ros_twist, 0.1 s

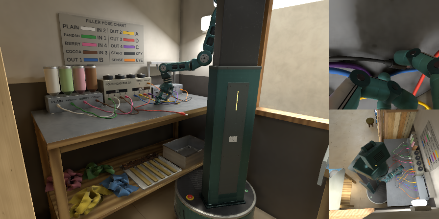R 229 338 12, 17 39 -91, 37 83 42, 33, tips 0 29 106, 21 12 152, -18 10 151. Base. Camera -1029 522 298, 95 -17 -25, -17 -99 1

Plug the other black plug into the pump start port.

twist: {linear: {x: 0.000, y: 0.000, z: 0.000}, angular: {x: 0.00, y: 0.00, z: 0.00}}
gripper: {position: 0.035}
thumb: {thumb_x: 0.000, thumb_y: 0.000, thumb_z: 0.000}
index: {index_x: 0.000, index_y: 0.000, index_z: 0.000}
middle: {middle_x: 0.000, middle_y: 0.000, middle_z: 0.000}
cmd_vel: {linear: {x: 0.000, y: 0.000}, angular: {z: 0.00}}
